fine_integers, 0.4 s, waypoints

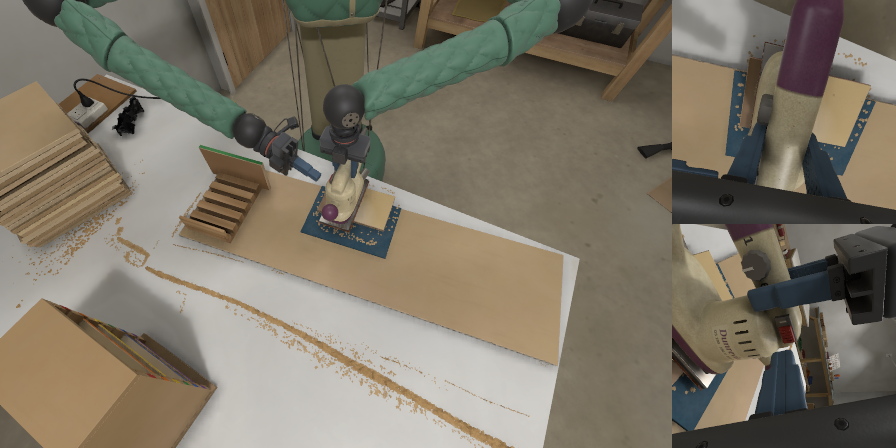R 764 -107 973, 60 77 -22, 14 17 97, 0. L 746 -28 960, 1 1 -100, 43 91 1, 34. Base. Camera 1306 -76 1669, -49 1 -87, 8 100 -3
76406,-10685,97312,7196,20610,16474,0,74575,-2763,95970,6830,30603,179,3441,0,0,0

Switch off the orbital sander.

75994,-11516,97179,7185,20618,16465,0,73978,-3647,95345,6856,30690,17,2443,-2,-11,-1
